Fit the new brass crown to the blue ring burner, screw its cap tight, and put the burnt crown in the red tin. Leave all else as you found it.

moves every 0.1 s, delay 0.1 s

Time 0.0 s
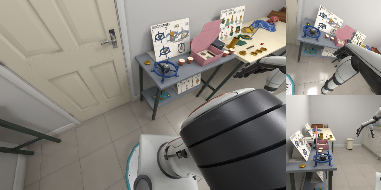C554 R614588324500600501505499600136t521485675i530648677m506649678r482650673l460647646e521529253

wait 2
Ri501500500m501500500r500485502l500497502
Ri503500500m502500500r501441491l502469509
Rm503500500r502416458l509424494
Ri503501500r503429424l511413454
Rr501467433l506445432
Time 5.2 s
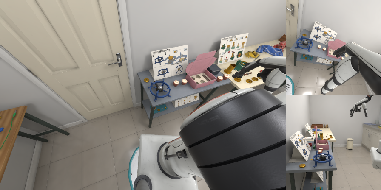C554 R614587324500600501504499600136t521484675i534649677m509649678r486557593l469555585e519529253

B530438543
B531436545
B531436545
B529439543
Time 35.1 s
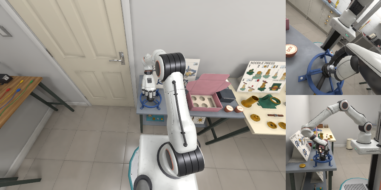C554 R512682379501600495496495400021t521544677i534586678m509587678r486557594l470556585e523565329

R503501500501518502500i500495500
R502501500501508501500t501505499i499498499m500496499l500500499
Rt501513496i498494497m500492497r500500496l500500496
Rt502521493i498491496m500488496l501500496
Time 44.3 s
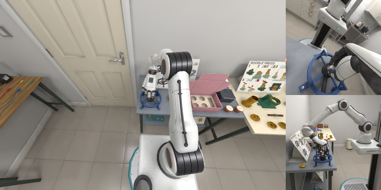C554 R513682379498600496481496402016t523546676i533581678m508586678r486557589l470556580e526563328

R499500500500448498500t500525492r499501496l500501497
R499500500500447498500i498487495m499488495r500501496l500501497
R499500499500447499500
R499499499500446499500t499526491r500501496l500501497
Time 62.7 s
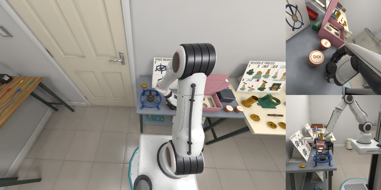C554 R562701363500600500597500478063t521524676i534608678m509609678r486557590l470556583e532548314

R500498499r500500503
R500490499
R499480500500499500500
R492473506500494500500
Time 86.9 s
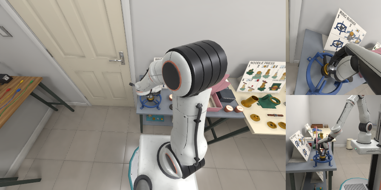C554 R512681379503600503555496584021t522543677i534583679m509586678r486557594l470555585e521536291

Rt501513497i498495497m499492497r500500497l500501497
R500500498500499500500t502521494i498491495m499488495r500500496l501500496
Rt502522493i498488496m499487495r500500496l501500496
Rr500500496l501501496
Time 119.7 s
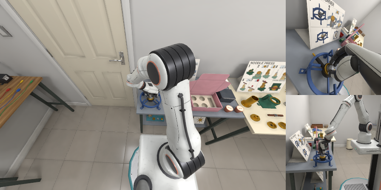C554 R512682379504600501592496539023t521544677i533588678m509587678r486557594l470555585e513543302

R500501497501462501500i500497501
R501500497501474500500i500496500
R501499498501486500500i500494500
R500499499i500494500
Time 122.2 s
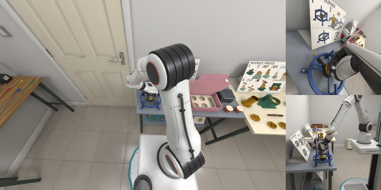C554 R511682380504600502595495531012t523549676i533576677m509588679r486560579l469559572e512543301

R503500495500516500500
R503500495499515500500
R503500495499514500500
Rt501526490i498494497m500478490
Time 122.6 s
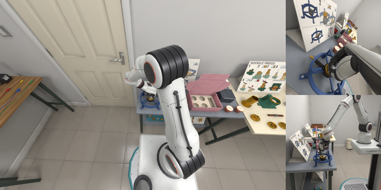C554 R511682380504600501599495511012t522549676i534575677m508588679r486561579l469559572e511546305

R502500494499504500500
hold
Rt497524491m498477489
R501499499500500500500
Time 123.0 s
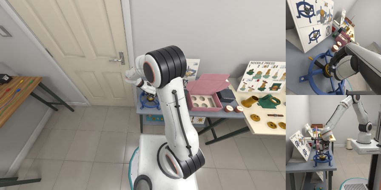C554 R511682380505600501600495505010t525551675i533575676m510588679r486561579l469559572e510547307

hold
Ri499497499
hold
R501499499
Rt496523491
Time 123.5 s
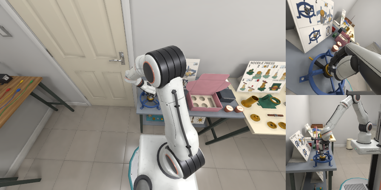C554 R511682380505600501600495505010t524551675i533574676m509588679r486561579l469559572e510547307

hold
hold
R501499499
Ri499498499m498476488
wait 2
Rt496523491i500499500
Rt496520493m500479490r500501500l499500500
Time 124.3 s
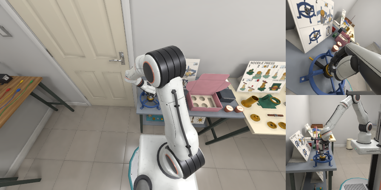C554 R511682381505600501600495506009t523551675i532574676m507588679r486561579l468560572e510548307

Rt498508497m501491496r501500500
Rt500499500i500500499m501500500
Rt500499500i500501500m500501500
Rt500499500i500502500m499501500
Rt500499500i500503501m499502500r499500500l501500500
Rt499496500i500506500m500504499l501500501
Rt499493500i501515501m501505499r499498506l502498505
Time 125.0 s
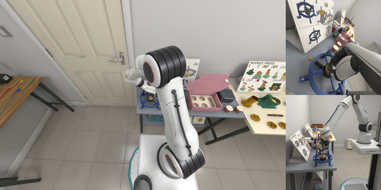C554 R511682381505600501600495505014t523548676i533576676m507591679r487561579l468559572e510548307

Rt498493501i501517502m501502499r500498505l502497507
Rt499497501i501512502m501498500r500497510l501498504
Ri500503501m501497500l501497505
R501499497500493500500r500499506l501498504
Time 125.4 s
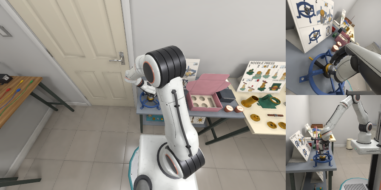C554 R511682381505600501600495505031t522541676i534593678m508594678r486558586l469557578e510548307

R502500493500483500500r500500503
R502500493500468500500r500500503l501500502
R502499497500456500500t499501500m500498500l500501503
R501499498500459500500t499505500i500496500m500495500
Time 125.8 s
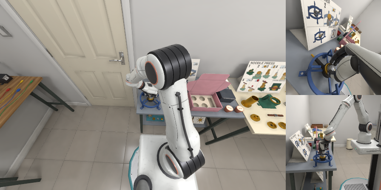C554 R512682379505600502595495531029t522542677i533592678m509592678r486557592l470555582e512543302

R501500497500471500500t500501500m500495500
R501500498500483500500t500499500i500496500m500495500
Ri500496500m500495500
R501500499m500494500
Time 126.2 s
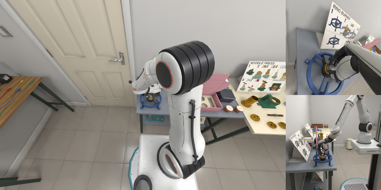C554 R512682379504600503571495570024t522542677i533588678m509587678r486557594l470556585e518538294

Ri500496501m500499500
Rt500501500i500496500m500500499
Ri500495500
Ri500493500
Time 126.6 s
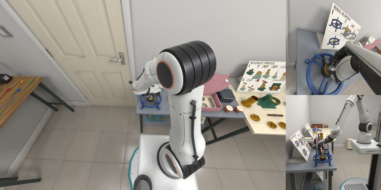C554 R512682379504600503571495571022t522541677i533584679m509586679r486557594l470556585e518538294

Rt500510497i499495498m500494498r500500499l501500499
Rt502522494i498490496m499489496r500500496l501500496
R501499499500505501500t503531489i497486493m499484493
R500499500500512501500t503529491m499486494r500500496l501501496
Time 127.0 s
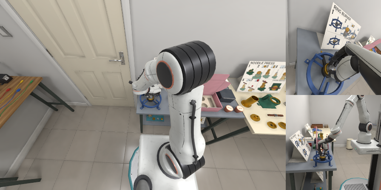C554 R512683379504600503571495570018t521544676i534581678m509585678r486557592l470556583e518538294

R500499500500516500500t502525492i497487495r500500496l501501496
R500499499500516500500t504527491i497487495m499486494r500500496
R501499499500516500500m499485494r500501496l500501497
R501500499500516500500t506529490i497488495m499483493r500501496l500501497
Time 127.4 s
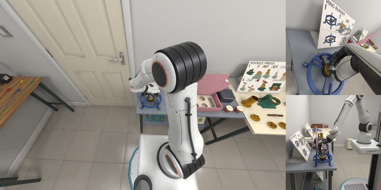C554 R512682379504600503584495555016t519545676i534579677m509585678r486557587l470557578e515540297

R501500498500517501500r500501496l500501497
R501500498500517501500t508529490i497489496m499482492r499501496l500501497
R501500497499513501500l500501497
R501500497499509500500
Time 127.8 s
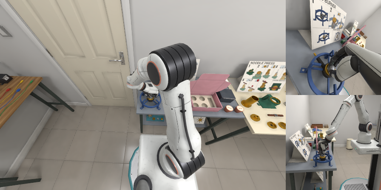C554 R511682379504600502594495533015t518546676i533578677m508586678r486558582l470558574e512543301

R502501496500507500500m500480491r500502498l500501499
R502500496500506501500
R502500496500506501500
R501501496499506500500t502526491m498479490r499502499
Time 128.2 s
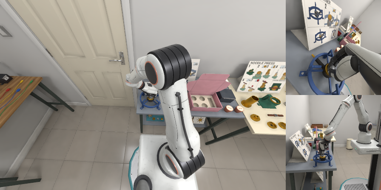C554 R511682379504600502597495523013t523548676i533577677m509587679r486560580l469559572e511544303

R501501496499506500500
R501501496500506501500
R501501495500506501500i498492497m499478490
R501499499500499500500
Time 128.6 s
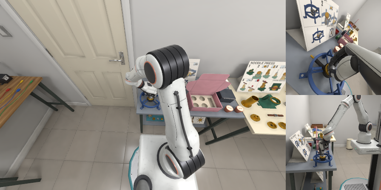C554 R511682380504600501599496515013t522548675i533576677m508587679r485561579l469560572e511546305

hold
hold
hold
hold
R501499498500506500500t503528489i498492496m499476488
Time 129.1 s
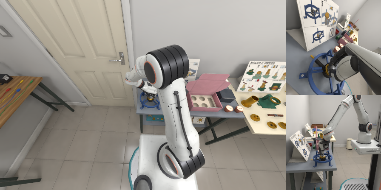C554 R511682380505600501598495517013t522548675i533576677m509587679r485561579l469560572e511546305

R501499498500512500500t503531488i498491496m499475487
R501499498500515501500t504532488i498489496m498473487
R501499498500514501500i498491497
R500499497500513500500
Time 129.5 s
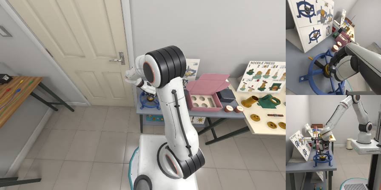C554 R511682380504600501600496503011t522549675i533574676m509588679r485561579l469560572e510548307

R500501495499510500500t496523491i497491496m501472486
R500502495499506500500t498526489m502476490
hold
R498505497t497522491i498490496m499481492
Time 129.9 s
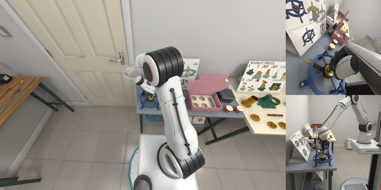C554 R512681380505600500599495489000t528557674i532572676m509584678r485561579l469560572e510550310

Rt497517493i499493497m499483493r500500501
R500499499500500500500t496512495i500495498m499485494l501499501
Rt495507497i500497499m499487496r500499502l501499502
Rt495506498i500498500m500490497r500499503l501499503
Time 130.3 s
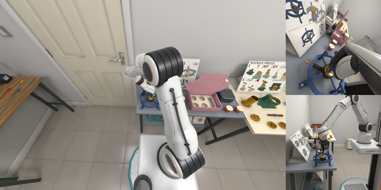C554 R512681380506600500599494489000t527556674i532573676m508583678r485561580l469559573e510550310

hold
R501499499500500500500t496508497i499497499m500489496r500499502l501499502
Rt496511496i499495498m499487495
R500500499t496513496i499495498
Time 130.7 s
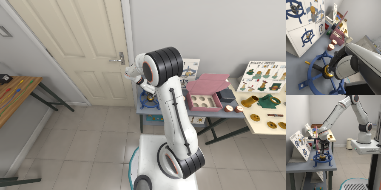C554 R512680380506600500599494488001t527555674i532572676m509582678r486559584l469558576e510550310

Rt497514495i499495498m499488495
Rt497515495i499495498m499487495
Rt497511496i499498499m500490496r500500501l500500501
Rt496500499i500507501m500499498r500499503l501498503
Rt495488501i502517502m500508499r500500506l501499506
Rt494486502i501514501m500510500r500500506l500500505
Rt494484503i501513501m500510501r500501505l500500504
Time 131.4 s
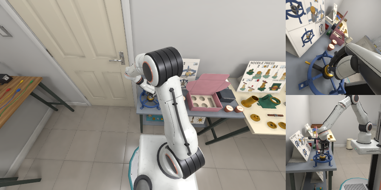C554 R512680380506600500599494488006t526554674i533579677m509584677r486558587l470556579e510550310

Rt497490502m500505501r500500503l500500503
Rt499498500m500501500r500499502
Rt501501500l501499501
R500495499500500501500r500499501
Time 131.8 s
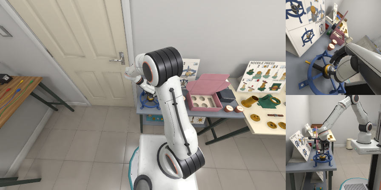C554 R512681380506600500599494488033t520538677i534591678m509593678r486559592l469556584e510550310

R499489497500500502500r500499501
R508487495500501502500t500501500
R523489493500503501500t500500499i500501500
R538494491500504500500t500494500i500507500m500506500
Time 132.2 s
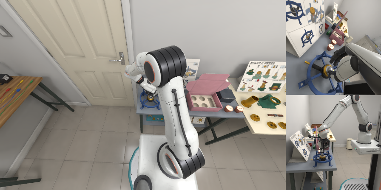C554 R513677380504600500599496488031t521540677i534592678m509593678r486557594l470555584e512548308

R548499488500505501500t500488500i500512500m500511500
R552503485500505502500t500484500i500516500m500516500
R553506482500505501500t500487500i500513500m500513500
R551509480501504501500
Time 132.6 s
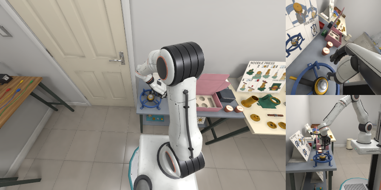C554 R532677375502600499598498481052t521530677i534603678m509603678r486557594l470555584e521543305

R548512479
R543514479500501500500
R538515481
R531515485500501499500
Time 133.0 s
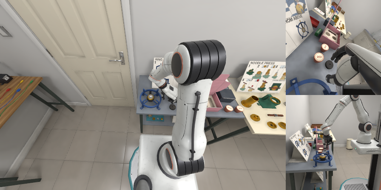C554 R552682367499600500597501478067t521522677i534611678m509611678r486557594l470555584e529540302

R522515489
R513514493
R505513496
R501508499
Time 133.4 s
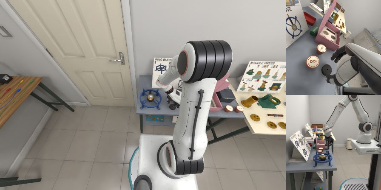C554 R562689362499600500597501477067t521522677i534611678m509611678r486557594l470555584e533541304

R500504500
hold
R500500499
hold
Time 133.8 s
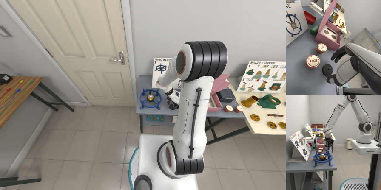C554 R562691362500600500597500477067t521522677i534611678m509611678r486557594l470555584e533542307

hold
hold
R500506499
R499514499
R499518500
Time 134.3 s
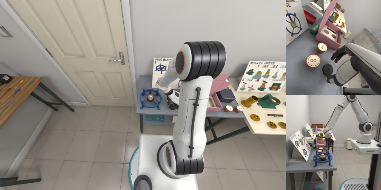C554 R562693362500600500597500477067t521522677i534611678m509611678r486557594l470555584e532543307

R499516500t500505500i500497500m500497500
R500513500t500508500i500495500m500495500
R500510499t500507500
R500506499t500505500i500495500m500495500
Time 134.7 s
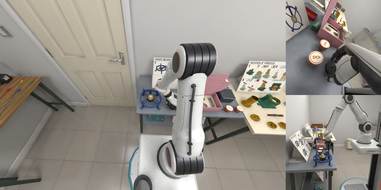C554 R562700362500600500597500477058t521528677i534607678m509607678r486557594l470555584e532547313

R500502499t500504500i500495500m500495500
Rm501500500
R501501499i500499500m500499500
Rt501513497i499495499m500494498r500500497l500501498
Rt502522495i499491498m499489497r500500496l501500496
